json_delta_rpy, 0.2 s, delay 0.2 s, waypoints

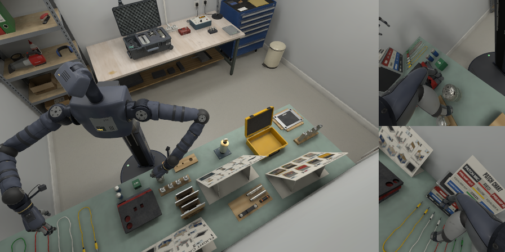R 580 -239 1124, 0 0 -100, 84 54 0, 71, tips 15 4 125, 23 89 126, 7 90 126, -10 40 66, -21 39 59. L 280 265 907, 0 0 -100, -19 98 0, 70, tips 15 -4 124, 24 -89 125, 7 -89 125, -10 -40 66, -22 -40 59. Base. Camera 758 472 2153, -57 1 -82, 5 100 -3

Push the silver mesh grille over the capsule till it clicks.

{"right": {"position": {"x": -0.9, "y": 0.5, "z": 0.9}, "thumb": {"thumb_x": 0.1, "thumb_y": 0.5, "thumb_z": 0.0}, "index": {"index_x": 0.9, "index_y": 0.5, "index_z": -0.1}, "middle": {"middle_x": 0.0, "middle_y": 0.2, "middle_z": 0.0}, "ring": {"ring_x": 0.0, "ring_y": 0.1, "ring_z": -0.2}, "little": {"little_x": 0.1, "little_y": 0.0, "little_z": 0.0}}, "left": {"position": {"x": 6.8, "y": -14.7, "z": -7.8}, "rotation": {"roll": 0.0, "pitch": 0.0, "yaw": -5.0}, "thumb": {"thumb_x": 0.2, "thumb_y": -0.4, "thumb_z": -0.1}, "index": {"index_x": -0.1, "index_y": 0.1, "index_z": 0.0}, "middle": {"middle_x": 0.0, "middle_y": -0.2, "middle_z": 0.0}, "ring": {"ring_x": 0.2, "ring_y": 0.2, "ring_z": -0.6}, "little": {"little_x": 0.2, "little_y": -0.6, "little_z": -0.7}}}
